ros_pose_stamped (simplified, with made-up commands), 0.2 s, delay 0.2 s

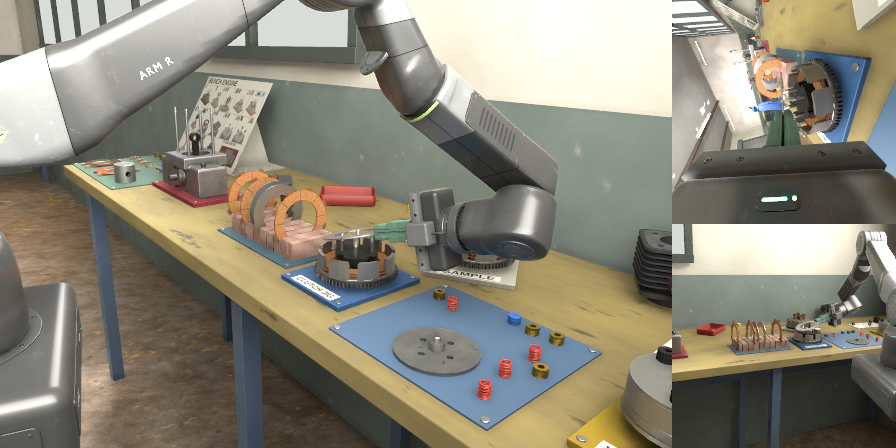R 605 123 94, -36 89 -27, 7 -27 -96, 1. Base. Camera 215 -562 360, 39 87 -31, 91 -41 2
pose: {position: {x: 0.6050, y: 0.1229, z: 0.0935}, orientation: {x: -0.786, y: -0.138, z: 0.128, w: 0.589}}
gripper: {position: 0.0013}
base: {forward: 0.0000, left: 0.0000, turn_left: 0.000}

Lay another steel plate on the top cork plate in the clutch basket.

pose: {position: {x: 0.6054, y: 0.1232, z: 0.0682}, orientation: {x: -0.785, y: -0.141, z: 0.131, w: 0.588}}
gripper: {position: 0.0003}
base: {forward: 0.0000, left: 0.0001, turn_left: 0.000}
